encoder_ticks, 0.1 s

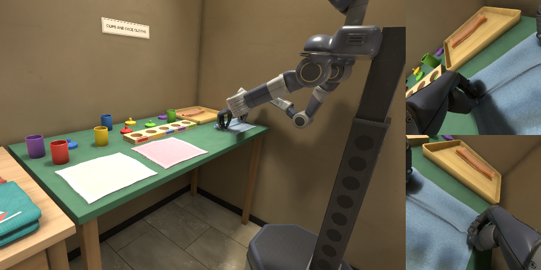R joints 16 27 -11 81 10 -73 -3, 582 -239 21, -4 5 -100, 100 0 -4, 0, tips 15 39 124, 20 53 125, 4 53 125, -13 49 122, -28 50 109. L joints 5 59 -79 66 27 -68 67, 583 -37 21, -4 -4 -100, -100 0 4, 2, tips 16 -39 125, 21 -56 126, 4 -56 125, -13 -50 122, -27 -52 110. Torso joints 575. Base. Camera -140 1089 417, 59 -74 -33, -77 -64 7
2225,2360,1919,2973,2162,1214,2016,0,15,39,124,20,53,125,4,53,125,-13,49,122,-28,50,109,2108,2724,1147,2800,2358,1274,2807,2,16,-39,125,21,-56,126,4,-56,125,-13,-50,122,-27,-52,110,575,0,0,2048

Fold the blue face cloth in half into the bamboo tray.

2226,2366,1920,2983,2162,1199,2017,0,15,38,124,21,52,125,4,53,124,-13,49,122,-28,51,109,2109,2731,1153,2809,2363,1262,2804,0,16,-41,124,21,-55,126,4,-54,124,-13,-50,122,-27,-51,110,575,0,0,2048
